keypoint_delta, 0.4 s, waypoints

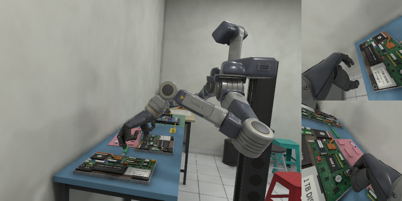R 0 374 1337, -8 98 -18, -86 -15 -48, 0, tips 21 44 80, 18 45 124, 6 43 74, -10 40 66, -22 39 59. L -46 251 728, 0 100 0, 100 0 2, 52, tips 15 -13 124, 24 -80 125, 7 -80 125, -10 -40 66, -22 -39 60. Base. Camera 404, 1 11 99, 100 -7 0

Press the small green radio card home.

R500521499505500502505501502t501500500i499505501m500500500r500500501l500500500 L500501500504499500495499500t500501500r500500500l500499500 B500500500
